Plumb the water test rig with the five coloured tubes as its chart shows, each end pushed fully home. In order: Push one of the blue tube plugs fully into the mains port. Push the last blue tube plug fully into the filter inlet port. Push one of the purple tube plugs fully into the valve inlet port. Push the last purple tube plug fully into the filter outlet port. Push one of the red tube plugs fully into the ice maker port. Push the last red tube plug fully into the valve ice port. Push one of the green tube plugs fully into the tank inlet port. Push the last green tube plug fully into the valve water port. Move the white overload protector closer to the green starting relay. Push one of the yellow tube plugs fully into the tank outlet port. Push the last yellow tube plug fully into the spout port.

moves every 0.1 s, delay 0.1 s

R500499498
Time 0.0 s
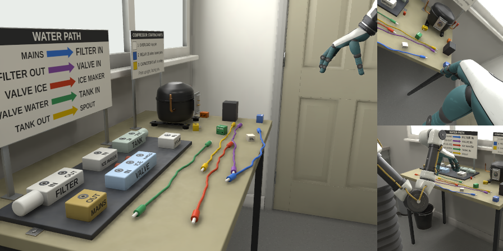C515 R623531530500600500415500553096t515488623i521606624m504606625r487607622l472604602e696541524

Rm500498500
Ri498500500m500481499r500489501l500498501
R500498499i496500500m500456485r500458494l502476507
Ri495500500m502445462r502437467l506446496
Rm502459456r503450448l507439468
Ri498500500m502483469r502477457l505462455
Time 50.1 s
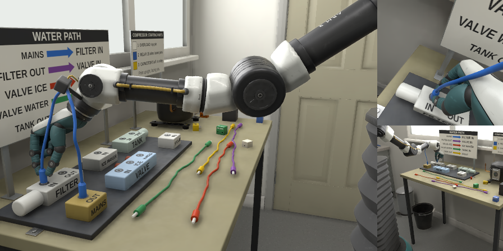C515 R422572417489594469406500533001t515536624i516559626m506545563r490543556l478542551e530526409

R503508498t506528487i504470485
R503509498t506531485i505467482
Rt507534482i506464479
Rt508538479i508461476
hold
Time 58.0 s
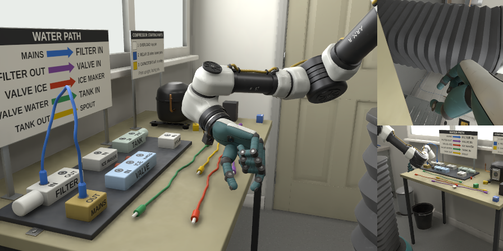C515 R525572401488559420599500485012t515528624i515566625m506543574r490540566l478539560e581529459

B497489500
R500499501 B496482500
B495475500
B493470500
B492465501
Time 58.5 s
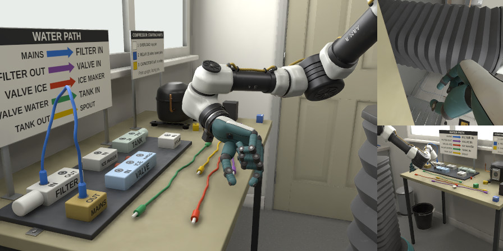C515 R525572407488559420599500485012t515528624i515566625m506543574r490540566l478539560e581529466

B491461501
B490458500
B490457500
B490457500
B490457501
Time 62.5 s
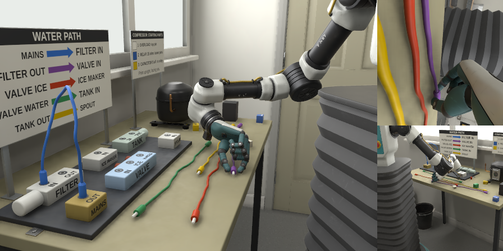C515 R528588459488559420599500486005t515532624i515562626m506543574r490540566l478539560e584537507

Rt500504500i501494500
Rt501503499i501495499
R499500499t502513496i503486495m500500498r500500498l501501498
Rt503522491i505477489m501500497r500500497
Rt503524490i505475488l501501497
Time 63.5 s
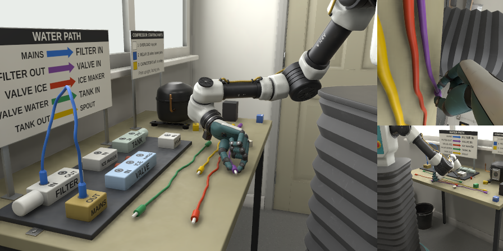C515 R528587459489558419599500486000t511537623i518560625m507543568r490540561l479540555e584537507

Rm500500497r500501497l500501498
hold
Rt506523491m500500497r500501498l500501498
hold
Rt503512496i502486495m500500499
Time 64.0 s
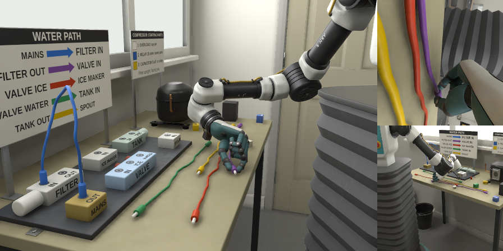C515 R528588460488559420599500486000t510537623i516559625m507544564r490541557l478541552e584537507

Rt501500500i500501500m500500501r500500501l500500501
Rt501498500i500502500
Rt501497500i500504500
Rm500500501
hold
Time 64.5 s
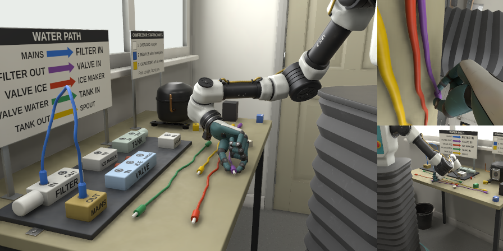C515 R528588459488559420599500485004t511533624i516561625m507544565r490541558l478541553e584537507

Ri500503501
R501499499i500504501
hold
Ri500504501
R500499499
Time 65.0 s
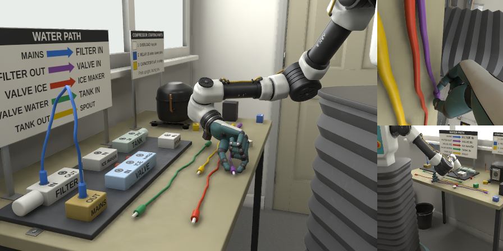C515 R528588459488559420599500485006t511532623i516563625m507544565r490541558l478541553e584537507

hold
Rt504503501i500496500m500500509r500499508l501498507
Ri500495500
Rt503504501i500494500
Rt501500500i501494500
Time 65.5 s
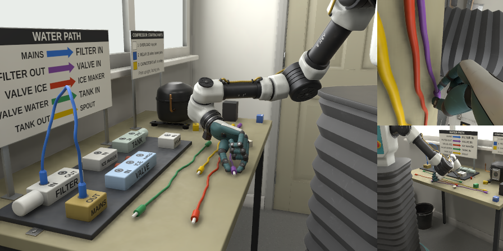C515 R528588459488559420599500485004t514534625i515562626m507543573r490540565l479539559e584537507

R500499499t502509497i502490497m499500499r500500499l500500499
Rt502519493i503482493m500500497r500500497l500500497
R500499499t504527489i505475488l501500497
Rt503522491i504479491m500500497r500500497l501501497
Rt502519493i503482493m500500497r500500497
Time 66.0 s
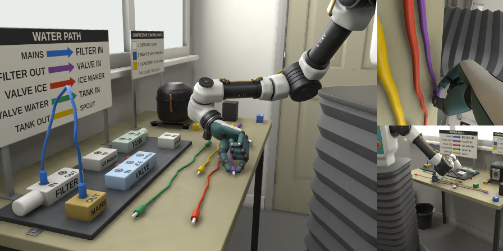C515 R528588459488559420599500485001t514535624i516559625m507544572r490540563l479539557e584537507

Rt502512496i502490496m500500497l500500498
Rt502513495i502487495m500500497r500500497l500500498
Rt501511496i502489496m500500497l500500498
Rt501512496i502488496m500500497r500501497l500501498
Rt501511497i501489497m500500497l500501498
Rm500500497r500501498l500501498
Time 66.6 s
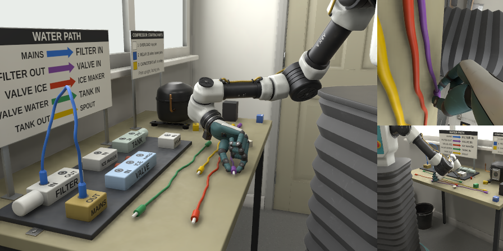C515 R528588459488559420599500485002t515535624i516560625m507544566r490541558l479540553e584537507

Ri502489496
Rm500501498r499501499l500501499
Rt501509497i502492497m500501499
Rt500503499i500497499m500500501r500501500
Rt500499500i499501500r501499501l500499501
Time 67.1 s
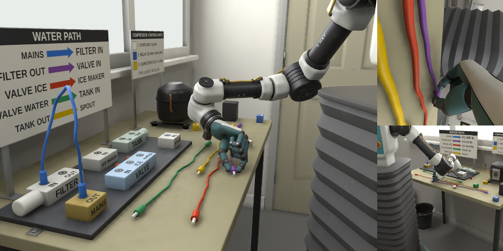C515 R528588459488559420599500485002t515535624i516560625m507545563r490542557l478542551e584537507

Rt500497500i499503500
Rt500497500
R500498499i500502500
Rm500500502r500500501l501500501
Rr500499503l500500502
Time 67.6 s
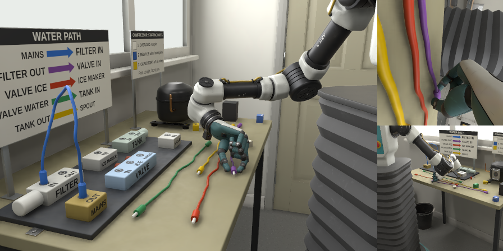C515 R528588459488559420599500485007t514532624i515563625m507544564r491541558l478541552e584537507

Rm500497505r499500506l501499505
R500498499t501499500i500499500m500499506r499500505
Rt501504500i501495500m499500507r499500505l501499505
Ri500495500l500499503
Rt500504500i500495500r500500502
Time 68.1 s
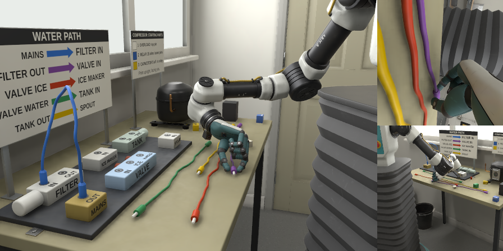C515 R528587459488559420599500485004t515533624i516561626m506543572r490540565l479539558e584536507

Rt500503499i500495499
Rt501512496i502486495m500500498r500501498l500501499
Rt502522491i504478490m500500497r500500497l501500497
Rt503524490i505476489r500500497l501500497
Rt503525490m500500497r500500497l501501497
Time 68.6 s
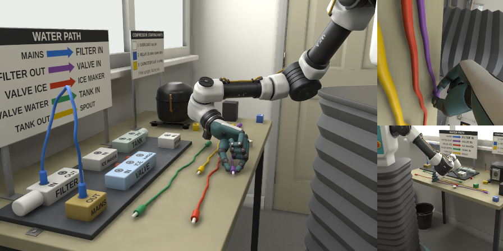C515 R528587459488559420599500485001t515535624i516558625m506543572r490540564l479539557e584536507

Rm500500497r500500497l501501498
Rm500500497r500500497l500500498
Rm500500497r500500497l500500498
hold
Rm500500497r500501497l500501498
hold
R497494499500503498500m500500497l500501498
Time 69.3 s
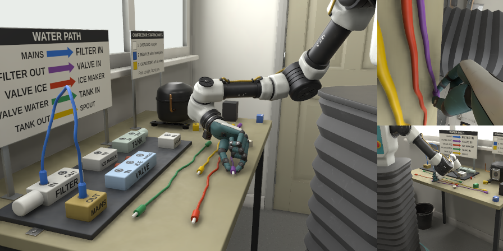C515 R528587459488559420599500485001t515535624i516558625m506544566r490541558l479540553e584536507

R491485500501506495500
R485480501503510491500m500501498r500501499l500501499
R480482501504513489500
R479487500503515487500
R478490499502515486500r499502499
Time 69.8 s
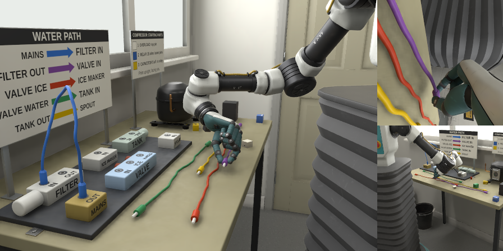C515 R521581460484563424595489471001t515535624i516558625m506545563r490542556l478542551e581534509

R479491499502515486500
R479492498503514486500
R480492498503514486500
R479491497502515486500
R480491497502515486500
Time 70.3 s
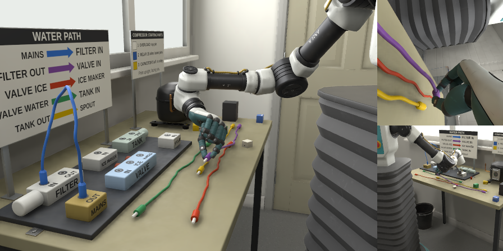C515 R511578460483571431579468448001t515535624i516558625m506545563r490543556l478542551e575534507

R480490497502515486500
R481490497502516486500
R481490496503516487500
R481490496503515487500
R481490495503515487500
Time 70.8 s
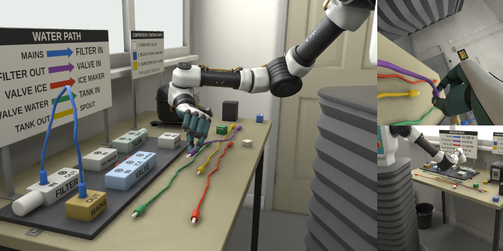C515 R501574459483577439554455429001t515535624i516558625m506545563r490543556l478542551e570533506

R481490495502515486500
R481490495502515486500
R481491495502515486500
R482492495502515486500
R482491494502515486500
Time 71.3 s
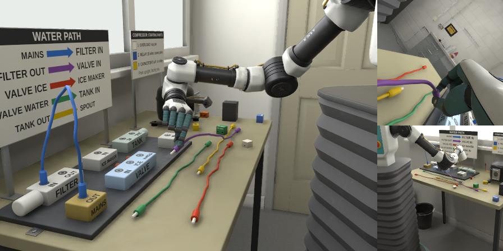C515 R491570458488583445522448417001t515535624i516558625m506545563r490543556l478542551e567533504

R481491494502515485500
R481491493501514486500
R481491492501515486500
R482492491501515486500
R481492491500515486500
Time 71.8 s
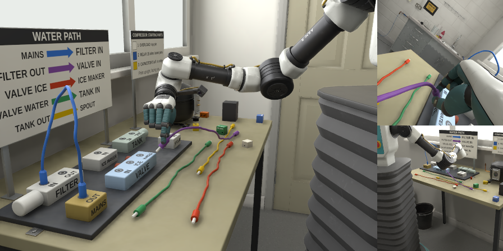C515 R482567455496586449487449415001t514535624i516558625m506545563r490543556l478542551e563534501

R482493490500515486500
R482493490500516487500
R482494489501516487500
R482495488501515486500
R482496487501515485500
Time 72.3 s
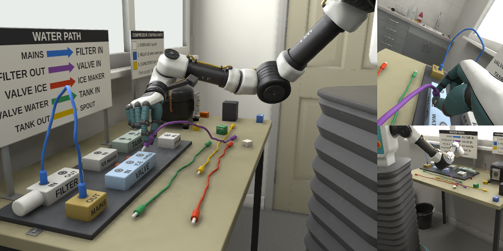C515 R473565450503586449454456423001t514535624i516558625m506545563r490543556l478542551e559536495

R483497487501515485500
R484497486501514485500
R486498486502514485500
R486498486502514485500
R486498486502514485500
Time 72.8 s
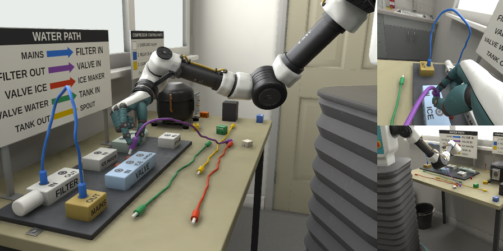C515 R464564444514584448427473437001t514535624i516558625m506545563r490543556l478542551e554538486

R486498485502513485500
R487500484502514485500t505525490
R489505485502513486500
R491511486502511489500
R495512490502507492500
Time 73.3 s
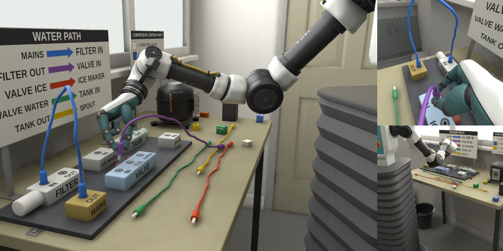C515 R458566437523581446411495455001t514535624i516558625m506545563r490543556l478542551e548539474

hold
hold
hold
hold
hold
